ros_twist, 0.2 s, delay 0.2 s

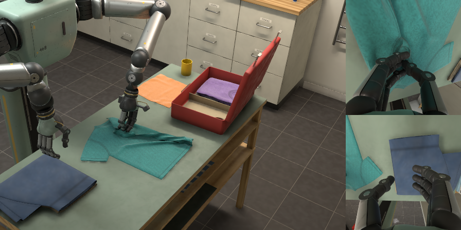R 443 -290 169, 16 8 -98, 1 -100 -8, 40, tips 0 -29 145, 23 28 146, 0 28 147, -23 28 146. L 436 85 39, 2 -34 -94, 9 -94 34, 0, tips 0 5 145, 23 4 144, 0 -8 148, -23 4 145. Base. Camera 1434 -1076 1190, -44 69 -58, 82 57 5

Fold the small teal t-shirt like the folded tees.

right_twist: {linear: {x: 0.012, y: 0.038, z: -0.003}, angular: {x: 0.01, y: 0.01, z: 0.04}}
right_gripper: {position: 0.039}
right_thumb: {thumb_x: 0.000, thumb_y: 0.000, thumb_z: 0.000}
right_index: {index_x: 0.000, index_y: -0.005, index_z: 0.000}
right_middle: {middle_x: 0.000, middle_y: 0.000, middle_z: 0.000}
right_ring: {ring_x: 0.000, ring_y: -0.007, ring_z: 0.000}
left_twist: {linear: {x: 0.000, y: -0.018, z: 0.018}, angular: {x: 0.18, y: 0.01, z: -0.04}}
left_gripper: {position: 0.000}
left_thumb: {thumb_x: 0.000, thumb_y: 0.042, thumb_z: 0.015}
left_index: {index_x: 0.000, index_y: -0.036, index_z: 0.010}
left_middle: {middle_x: 0.000, middle_y: -0.030, middle_z: 0.008}
left_ring: {ring_x: 0.000, ring_y: -0.036, ring_z: 0.008}
cmd_vel: {linear: {x: 0.000, y: 0.000}, angular: {z: 0.00}}
